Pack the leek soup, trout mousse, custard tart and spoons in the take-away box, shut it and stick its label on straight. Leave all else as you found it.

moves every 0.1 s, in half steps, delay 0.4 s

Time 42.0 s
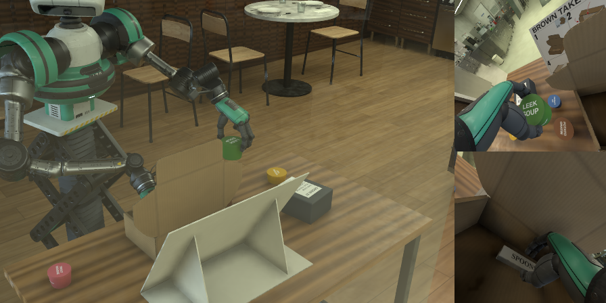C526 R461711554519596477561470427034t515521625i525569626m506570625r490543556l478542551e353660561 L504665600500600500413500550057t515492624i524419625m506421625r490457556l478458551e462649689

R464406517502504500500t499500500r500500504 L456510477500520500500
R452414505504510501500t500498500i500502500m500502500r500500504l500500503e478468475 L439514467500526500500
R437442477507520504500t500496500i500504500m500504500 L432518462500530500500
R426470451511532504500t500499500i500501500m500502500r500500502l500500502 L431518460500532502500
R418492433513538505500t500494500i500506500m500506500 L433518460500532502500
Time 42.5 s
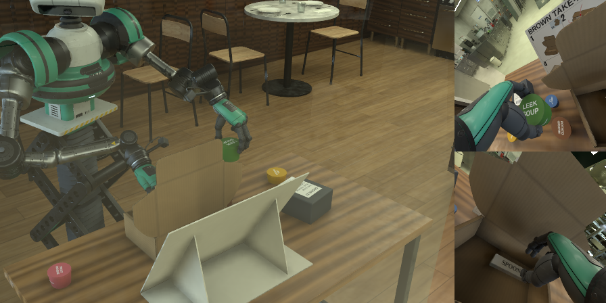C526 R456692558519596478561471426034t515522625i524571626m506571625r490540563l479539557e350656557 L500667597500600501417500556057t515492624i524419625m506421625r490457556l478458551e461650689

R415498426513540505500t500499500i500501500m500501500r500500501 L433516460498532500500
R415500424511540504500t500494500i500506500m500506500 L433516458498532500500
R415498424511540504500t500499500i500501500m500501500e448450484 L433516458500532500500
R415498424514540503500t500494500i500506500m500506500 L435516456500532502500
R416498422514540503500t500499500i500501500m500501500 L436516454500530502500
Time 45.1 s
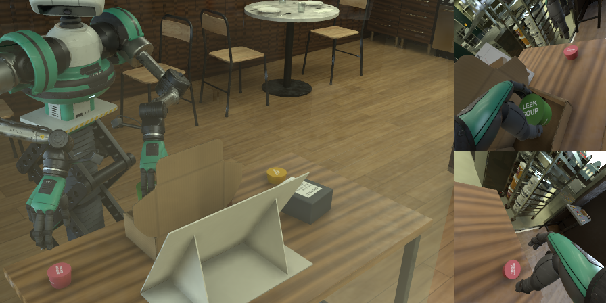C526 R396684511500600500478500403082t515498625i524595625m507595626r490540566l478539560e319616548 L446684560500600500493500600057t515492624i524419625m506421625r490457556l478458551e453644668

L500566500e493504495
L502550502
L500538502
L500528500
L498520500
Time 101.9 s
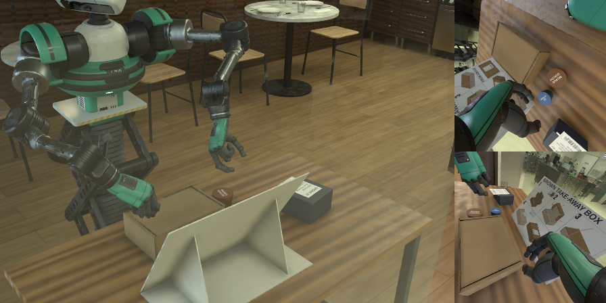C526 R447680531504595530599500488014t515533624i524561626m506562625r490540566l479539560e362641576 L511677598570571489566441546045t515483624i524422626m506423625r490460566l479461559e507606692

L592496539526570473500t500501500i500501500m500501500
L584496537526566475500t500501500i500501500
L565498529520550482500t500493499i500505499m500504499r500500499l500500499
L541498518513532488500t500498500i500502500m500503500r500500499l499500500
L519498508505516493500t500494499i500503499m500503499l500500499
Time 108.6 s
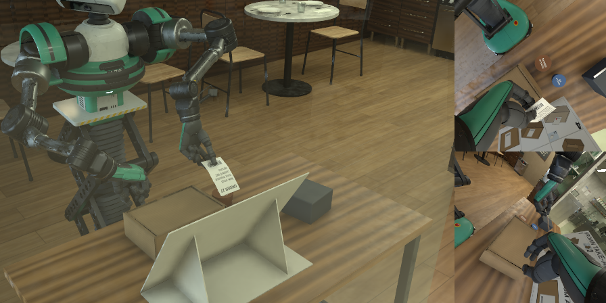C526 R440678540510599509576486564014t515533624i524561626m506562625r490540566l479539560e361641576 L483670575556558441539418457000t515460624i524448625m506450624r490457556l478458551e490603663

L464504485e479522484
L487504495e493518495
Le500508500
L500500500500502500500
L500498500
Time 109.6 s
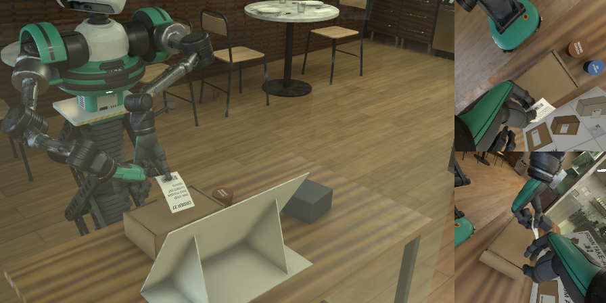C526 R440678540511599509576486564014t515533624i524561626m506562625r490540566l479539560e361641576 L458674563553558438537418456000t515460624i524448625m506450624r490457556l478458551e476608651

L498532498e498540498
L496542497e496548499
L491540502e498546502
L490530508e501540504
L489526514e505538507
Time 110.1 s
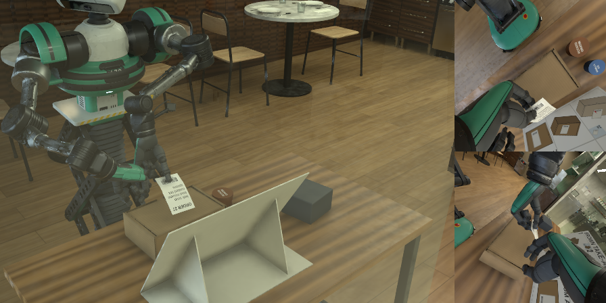C526 R440678540511599509576486564014t515533624i524561626m506562625r490540566l479539560e361641576 L458677563553558438537418456000t515460624i524448625m506450624r490457556l478458551e476612651

L489524514
L487524516
L487522514
L489516512
L492510509
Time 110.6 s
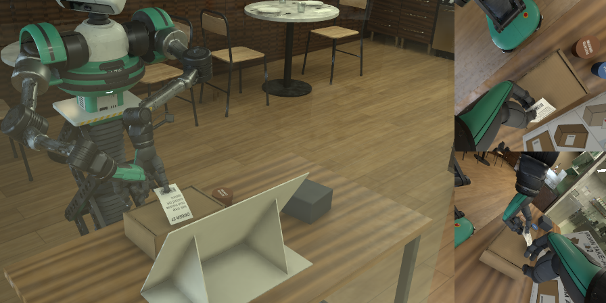C526 R440678540511599509576486564014t515533624i524561626m506562625r490540566l479539560e361641576 L456685564553558438537418456000t515460624i524448625m506450624r490457556l478458551e476621652

L497504504
L500502502
hold
hold
L500500500
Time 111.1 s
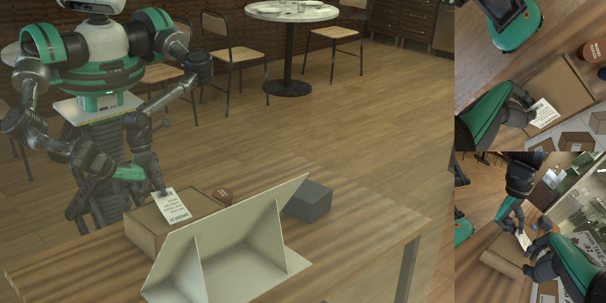C526 R440678540511599509576486564014t515533624i524561626m506562625r490540566l479539560e361641576 L453689567553558438537418456000t515460624i524448625m506450624r490457556l478458551e476624652

hold
R502500500
R511504506 L497500505500498500500
R522508515 L494500509
R540514526e518502504 L496504509500498500500t499489496i499503499m500506497
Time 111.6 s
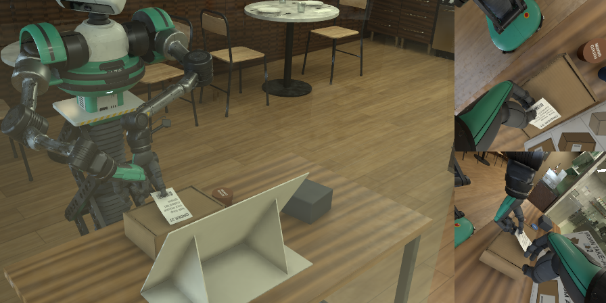C526 R440678540511599509576486564014t515533624i524561626m506562625r490540566l479539560e361641576 L453690567553558438537418456000t515460624i524448625m506450624r490457556l478458551e476624652

R555518533 L496510507
R564522539 L497514505
R565524540 L497516504
R564526539 L497516504
R560528536 L497516504
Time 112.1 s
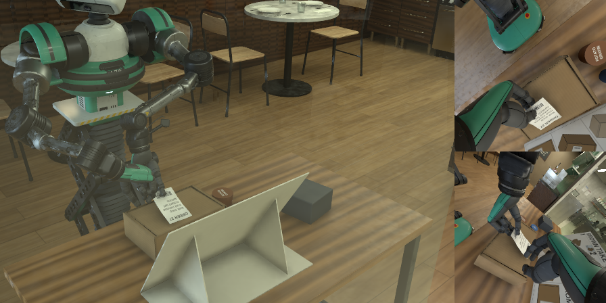C526 R447680544510599509576486564014t515533624i524561626m506562625r490540566l479539560e365642577 L452691569554558439538418456000t515460624i523448625m506450624r490457556l478458551e477624653

R545532529 L500510502
R531534520
R520538514 L500500500
R514538511
R509530508
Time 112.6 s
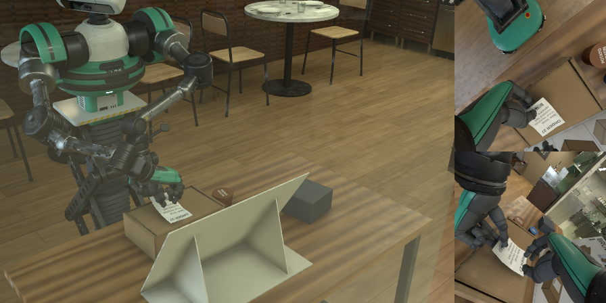C526 R462687554510599509576486564014t515533624i524561626m506562625r490540566l479539560e375644581 L452695569554558439538418456000t515460624i523448625m507450624r490457556l478458551e476626653

R505520505
R501510504
R500504502
hold
hold
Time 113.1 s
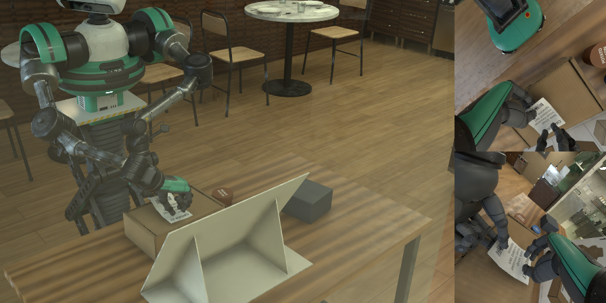C526 R466695556510599509576486564014t515533624i524561626m506562625r490540566l479539560e378646583 L452695569554558439538418456000t515460624i523448625m507450624r490457556l478458551e476626653

R500500500
R500506500
R500514500
R500516500
R500516500
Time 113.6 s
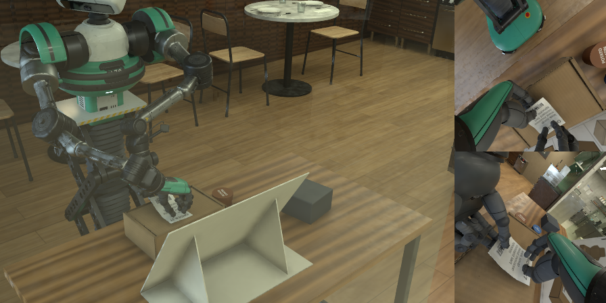C526 R466696556511599509576486564014t515533624i524561626m506562625r490540566l479539560e378646584 L452695569554558439538418456000t515460624i523448625m507450624r490457556l478458551e476626653

R500514502t499498501
Rt498498501
hold
Rt498497501 Li500502499m499507496
Rt497497501
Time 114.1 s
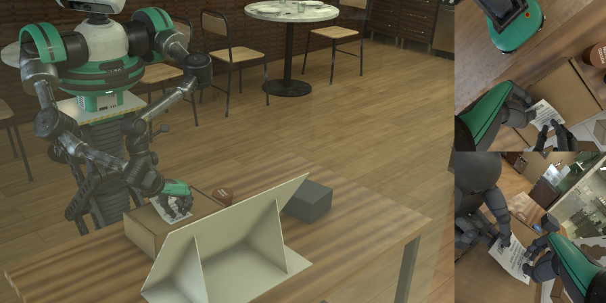C526 R466698556511599509576486564012t516534624i524561626m506562625r490540566l479539560e379646584 L452695569554558439538418456000t515460624i523449625m507449625r490457556l478458551e476626653

Rt497496501
hold
R500514500
Rt497496501
Rt496495502
Lt500491497i500501500m499506497
Lt500497499m500502499
R500514500t496494501 Lt500501500i500499500m500499500
Lt500501500
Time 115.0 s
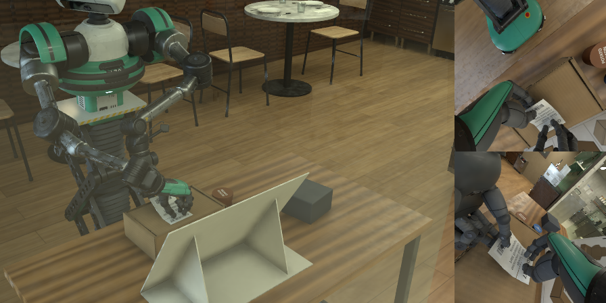C526 R466697556511599509576486564012t516534624i524561626m506562625r490540566l479539560e379646584 L452695569554558439538418456000t515460624i524449625m507449625r490457556l478458551e476626653

R500512500t495494500 Lt500502500i500498500m500498500
Rt495494500 Lt500502500i500497500m500497500
Lt500506500i500493500m500492500r500501501l500501501
R498512500t495494501 Li500493500m500489500r500501502l500500503
Li500494500m499489499r500502506l500501503
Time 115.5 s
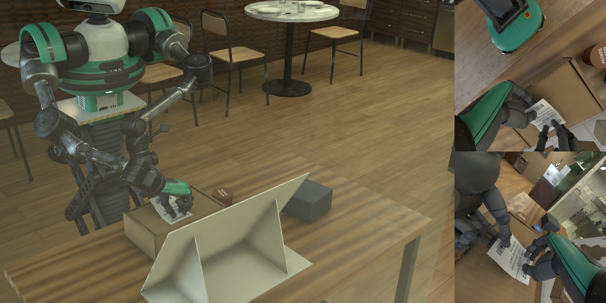C526 R466697557510599509576486564013t516533625i524561626m506562625r490540566l479539560e379646584 L452695570554558439538418456000t515462624i524447625m507448625r490457556l478458551e476626653

Li500497500m499492499r500501504l501503504
Rt495494501 Li500498500m499494500r500503504l501502505
R498512498 L498502502r500502503l500500503
Lm500495501r500501503l500499503
L498500500i500501500l500500502
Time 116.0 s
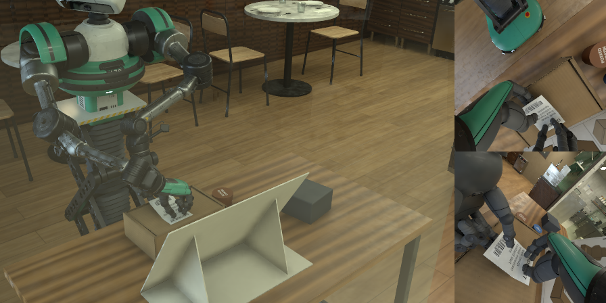C526 R466697557511599509576486564014t515533624i524561626m506562625r490540566l479539560e379646584 L452694569554558439538418457015t515468624i524438625m506438624r490459560l478460554e476626653

L498498498i500501500m500496501r500500502
Rt495494501 L501494496m500496501r500499502
L501494496m500498502
L503494496m500500501
Li499500500m500504500
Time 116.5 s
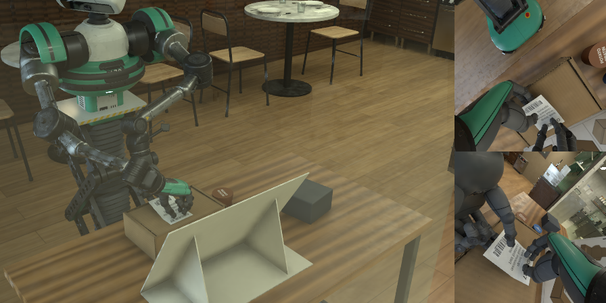C526 R466697557511599509576486564014t515533624i524561626m506562625r490540566l479539560e379646584 L452694569554558439538418456016t515468624i524438625m506436624r490461564l478461559e476626653

Rt495493501 L503498496
hold
hold
R498514498 Lm500501500
hold
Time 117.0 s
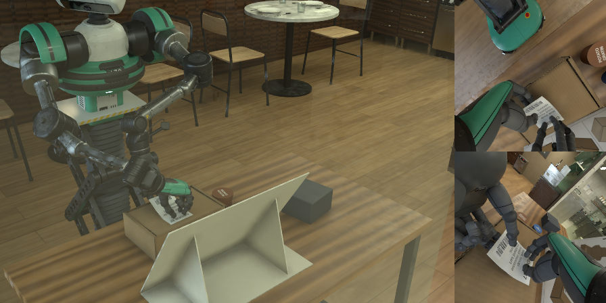C526 R466697557511599509576486564013t515533624i524561626m506562625r490540566l479539560e379646584 L452693569554558439538418456016t515468624i523438625m506436626r490460566l478461559e476625653

hold
Rt495493502
hold
Rt495492502 L503504496
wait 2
R498514498
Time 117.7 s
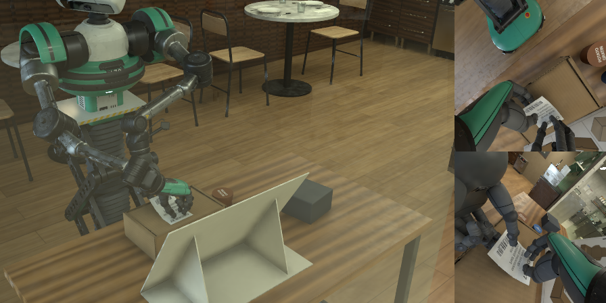C526 R466697557511599509576486564013t515533624i524561626m506562625r490540566l479539560e379646584 L452692569554558439538418457015t515468624i523438625m506438625r490460566l478461559e476625653

hold
Rt496492501 Lt500501500m500499500
L500498500
Rt496492500 L497496504t500502500i500498500m500498500
L487496512
L481494525t500503500i501497500m500497500
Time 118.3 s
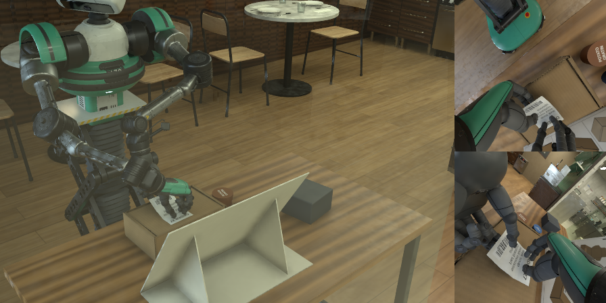C526 R466697557511599509576486564014t515533625i524561626m506562625r490540566l479539560e379646584 L452693569554558439538418457016t515468624i523438625m506438625r490460566l478461559e476626653

R498512498 L482486537
L493474545t501503500i500497500m500497500
L520454551t501503500i500497500m500497500
Rt496492502 L548440555t500503500i500497500
R498514498 L569440561500498500500t500503500i500497500m500497500
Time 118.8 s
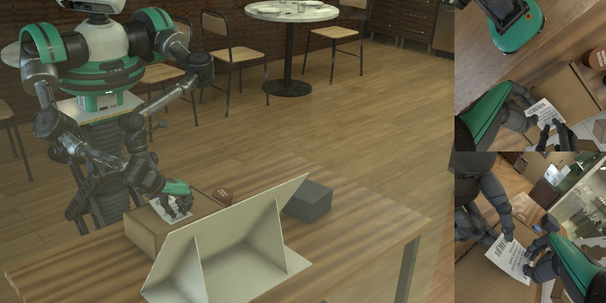C526 R466697557511599509576486564014t515533624i524561626m506562625r490540566l479539560e379646584 L450691573554558438538418457021t514471624i524435625m506435625r490460566l478461559e477625654

L581450565t500503500i500497500m500497500e569464573
R498514498 L584456568t500503500i500497500m500497500
Rt497491502 L583458564t500503500i500497500m500497500
L565468550
R498514498 L544478533
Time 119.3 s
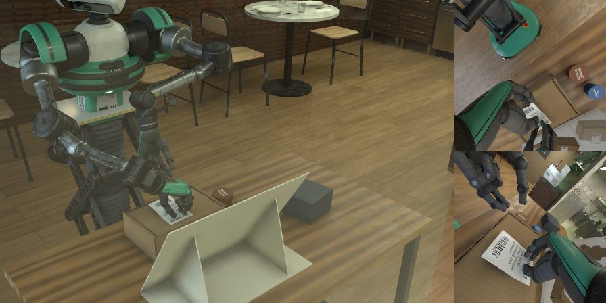C526 R466697557511599509576486564014t515533624i524561626m506562625r490540566l479539560e379646584 L461678589554557438538418457030t515476624i524430625m506430625r490460566l478461559e494617668

L524490515
hold
hold
hold
hold
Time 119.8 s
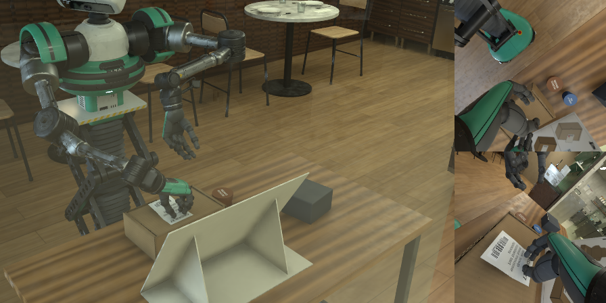C526 R466697557511599509576486564014t515532625i524561626m506562625r490540566l479539560e379646584 L475670600554557438538418457036t515478624i524427625m506427625r490460566l478461559e504613683

R493514505t496492501
R489512512502498500500
R482512519 L500500498
R477514524t501493502
R472514529t505494502
R469514533t508495502
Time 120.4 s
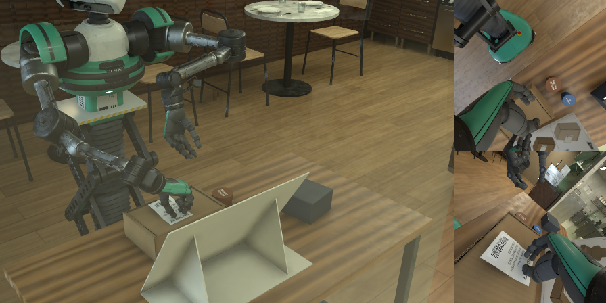C526 R466697557511599508576486564015t512532624i524561626m506562625r490540566l479539560e378647584 L475670600554557439538418457036t515478624i524427625m506427625r490460566l478461559e504613683

R469514533502500500500t510496502
R471514533t511496501
R471514533t512497501
R473512531t511497501
R476512528t508498501
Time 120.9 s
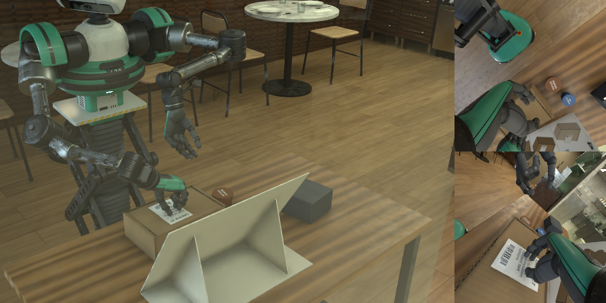C526 R460697564511599508575486565016t507530624i524561626m506562625r490540566l479539560e367653584 L475670600554557439538418457036t515478624i524427625m506427625r490460566l478461559e504613683

R481510523
R487510514t505498500
Rt504498500
Rt503498500
Rt501498501
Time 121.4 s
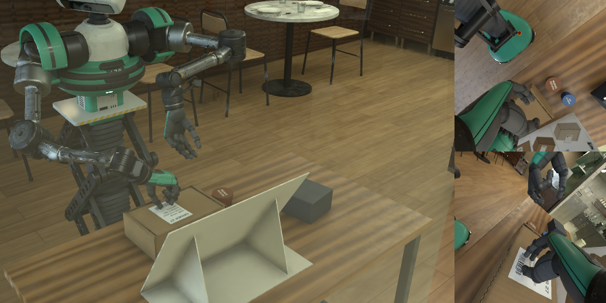C526 R455698571511599508575486564016t517531625i524561626m506562625r490540566l479539560e359657585 L475670600554557439538418457036t515478624i524427625m506427625r490460566l478461559e504613683

R498506502t501497501i500501500m500501500
R498490502t500497501
R496468499t500495501i500503500m500503500
R485436485t498497500i500503500
R467416469t497500499
R447418449502500502500t497499499i500503500m500503500
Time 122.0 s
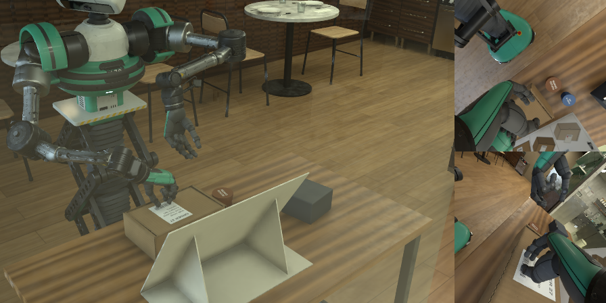C526 R453697572511599509575486565017t518530625i524562626m506562625r490540566l479539560e358657585 L475670600554557439538418457036t515478624i524427625m506427625r490460566l478461559e504613683

R433432436i500502500m500502500
R427440428t499496500i500504500m500504500
R430444431500500500500t500498500i500502500m500502500
R445454446t500497500i500503500m500503500
R464470464
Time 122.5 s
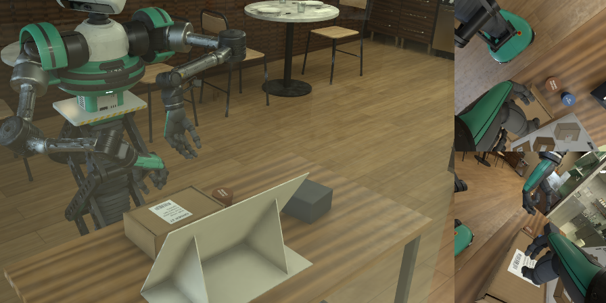C526 R444680562510599510575486564024t515527624i524566626m506566625r490540566l479539560e353651581 L475670600554557439538418457036t515478624i524427625m506427625r490460566l478461559e504613683

R481484482
R493494493
hold
R500500500
hold
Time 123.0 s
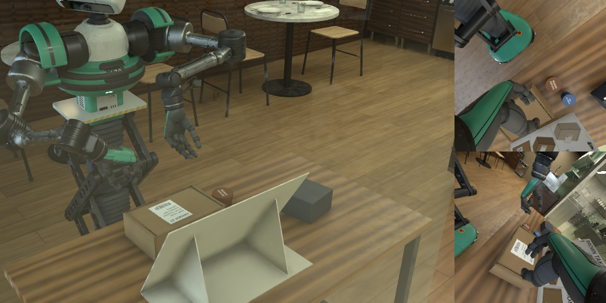C526 R432670550511599510575486564031t515524624i524570626m506570625r490540566l479539560e348645577 L475670600554557439538418457036t515478624i524427625m506427625r490460566l478461559e504613683

hold
hold
hold
hold
hold
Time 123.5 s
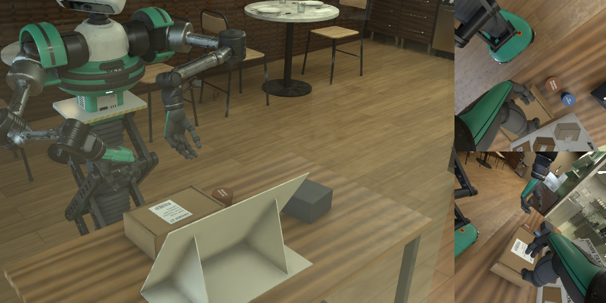C526 R432670550510599510575486564031t515524624i524570626m506570625r490540566l479539560e348645577 L475670600554557439538418457036t515478624i524427625m506427625r490460566l478461559e504613683

hold
hold
hold
hold
hold
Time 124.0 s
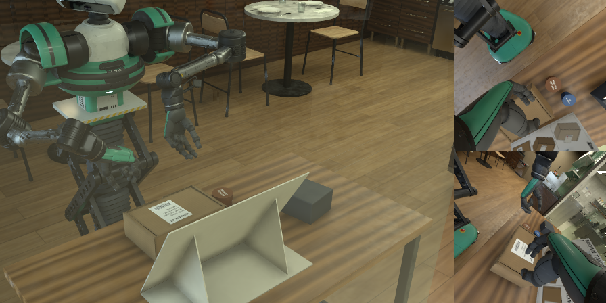C526 R432670550510599510575486564031t515524624i524570626m506570625r490540566l479539560e348645577 L475670600554557439538418457036t515478624i524427625m506427625r490460566l478461559e504613683

done
